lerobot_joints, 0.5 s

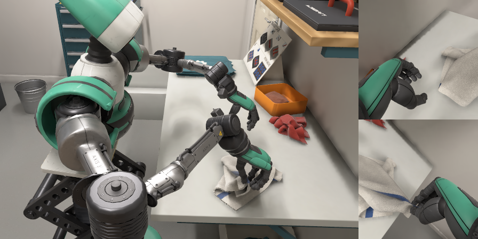R joints 97 67 -89 126 62 -66 53, 486 -176 937, -1 1 -100, 98 21 -1, 1, tips 17 32 124, 21 49 125, 3 47 125, -13 47 122, -28 49 109. L joints 72 49 -65 121 44 -85 61, 510 121 926, 1 0 -100, -100 6 -1, 38, tips 14 -20 124, 21 -73 125, 4 -74 125, -12 -74 121, -28 -76 109. Torso joints 220. Base. Camera 291 -841 1520, -1 86 -51, 100 2 2
{"right_j1.pos": 97.0, "right_j2.pos": 67.5, "right_j3.pos": -88.7, "right_j4.pos": 126.1, "right_j5.pos": 61.7, "right_j6.pos": -65.5, "right_j7.pos": 52.7, "right_grip.pos": 1, "right_thumb_x.pos": 17.4, "right_thumb_y.pos": 32.4, "right_thumb_z.pos": 124.0, "right_index_x.pos": 21.5, "right_index_y.pos": 48.8, "right_index_z.pos": 125.2, "right_middle_x.pos": 3.3, "right_middle_y.pos": 47.1, "right_middle_z.pos": 125.5, "right_ring_x.pos": -12.8, "right_ring_y.pos": 47.4, "right_ring_z.pos": 121.9, "right_little_x.pos": -27.6, "right_little_y.pos": 48.8, "right_little_z.pos": 109.4, "left_j1.pos": 72.5, "left_j2.pos": 49.3, "left_j3.pos": -64.6, "left_j4.pos": 120.9, "left_j5.pos": 44.3, "left_j6.pos": -84.7, "left_j7.pos": 61.0, "left_grip.pos": 40, "left_thumb_x.pos": 14.4, "left_thumb_y.pos": -20.1, "left_thumb_z.pos": 124.2, "left_index_x.pos": 20.8, "left_index_y.pos": -72.6, "left_index_z.pos": 124.9, "left_middle_x.pos": 4.0, "left_middle_y.pos": -73.6, "left_middle_z.pos": 125.4, "left_ring_x.pos": -12.2, "left_ring_y.pos": -74.1, "left_ring_z.pos": 121.3, "left_little_x.pos": -27.7, "left_little_y.pos": -75.8, "left_little_z.pos": 109.3, "t1.pos": 220.3, "forward.pos": 0.0, "left.pos": 0.0, "turn_left.pos": 0.0}

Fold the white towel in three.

{"right_j1.pos": 96.1, "right_j2.pos": 69.6, "right_j3.pos": -89.0, "right_j4.pos": 126.4, "right_j5.pos": 61.5, "right_j6.pos": -63.9, "right_j7.pos": 51.0, "right_grip.pos": 0, "right_thumb_x.pos": 21.2, "right_thumb_y.pos": 75.6, "right_thumb_z.pos": 100.4, "right_index_x.pos": 17.4, "right_index_y.pos": 23.5, "right_index_z.pos": 111.3, "right_middle_x.pos": 5.4, "right_middle_y.pos": 35.1, "right_middle_z.pos": 118.5, "right_ring_x.pos": -12.8, "right_ring_y.pos": 48.2, "right_ring_z.pos": 121.8, "right_little_x.pos": -27.6, "right_little_y.pos": 49.6, "right_little_z.pos": 109.3, "left_j1.pos": 72.4, "left_j2.pos": 47.6, "left_j3.pos": -65.2, "left_j4.pos": 121.3, "left_j5.pos": 43.4, "left_j6.pos": -86.7, "left_j7.pos": 63.1, "left_grip.pos": 40, "left_thumb_x.pos": 14.5, "left_thumb_y.pos": -19.9, "left_thumb_z.pos": 124.2, "left_index_x.pos": 20.8, "left_index_y.pos": -72.8, "left_index_z.pos": 124.9, "left_middle_x.pos": 4.0, "left_middle_y.pos": -74.0, "left_middle_z.pos": 125.1, "left_ring_x.pos": -12.3, "left_ring_y.pos": -73.3, "left_ring_z.pos": 121.3, "left_little_x.pos": -27.6, "left_little_y.pos": -75.6, "left_little_z.pos": 109.3, "t1.pos": 220.4, "forward.pos": 0.0, "left.pos": 0.1, "turn_left.pos": 0.0}
